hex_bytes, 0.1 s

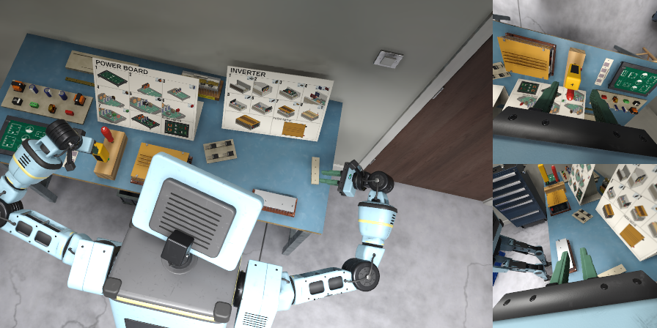R 371 1478 495, -78 57 27, 32 -1 95, 21. L -468 1431 565, 3 98 18, -98 0 21, 60. Base. Camera 1738, 6 94 34, 100 -6 0

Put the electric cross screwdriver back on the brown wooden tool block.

800800800800800800CF58B37FA73E7FA7297FC74A800800800
